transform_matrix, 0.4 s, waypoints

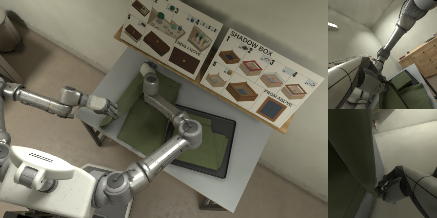R 790 -222 883, 61 -38 -70, 51 86 -3, 0, tips 19 52 131, 29 62 136, 7 55 133, -11 55 131. L 429 -111 1022, 0 -66 -75, 0 75 -66, 0, tips 17 -40 136, 25 -54 136, 10 -56 137, -11 -51 131. Base. Camera 42 -335 2322, 34 0 -94, 22 -97 8
right matrix: -0.608 0.513 0.606 0.790 0.342 0.858 -0.383 -0.222 -0.716 -0.026 -0.697 0.883; gripper: 0.000; thumb: 0.019 0.052 0.131; index: 0.029 0.062 0.136; middle: 0.007 0.055 0.133; ring: -0.011 0.055 0.131
left matrix: -1.000 -0.003 -0.001 0.429 -0.002 0.755 -0.656 -0.111 0.003 -0.656 -0.755 1.022; gripper: 0.000; thumb: 0.017 -0.040 0.136; index: 0.025 -0.054 0.136; middle: 0.010 -0.056 0.137; ring: -0.011 -0.051 0.131
base: 0.000 0.000 0.000

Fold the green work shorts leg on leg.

right matrix: -0.651 0.516 0.556 0.779 0.372 0.856 -0.359 -0.257 -0.661 -0.027 -0.750 0.882; thumb: 0.021 0.074 0.120; index: 0.022 0.042 0.127; middle: 0.006 0.052 0.131; ring: -0.011 0.056 0.131
left matrix: -1.000 -0.003 -0.001 0.411 -0.002 0.758 -0.653 -0.165 0.002 -0.653 -0.758 1.019; thumb: 0.022 -0.080 0.118; index: 0.020 -0.034 0.127; middle: 0.006 -0.042 0.130
base: 0.000 0.000 0.001
